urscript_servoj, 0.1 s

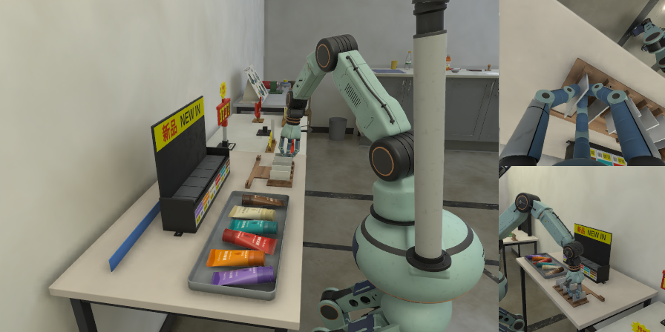R joints 47 36 89 18 46 -161, 383 -403 49, 11 2 -99, -21 98 0, 5, tips 0 -12 147, 10 5 147, -7 5 148. Torso joints 209. Base. Camera 29 900 567, 35 -85 -39, -93 -38 -1
servoj([0.8220, 0.6279, 1.5472, 0.3079, 0.8090, -2.8042])
rq_move(246)
set_thumb([0.000, -0.012, 0.147])
set_index([0.010, 0.005, 0.147])
set_middle([-0.007, 0.005, 0.148])
set_torso([0.209])
set_base([0.000, 0.000, 0.0000])

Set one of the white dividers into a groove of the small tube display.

rq_move(234)
set_thumb([0.000, 0.011, 0.133])
set_index([-0.018, -0.011, 0.125])
set_middle([0.019, -0.010, 0.125])
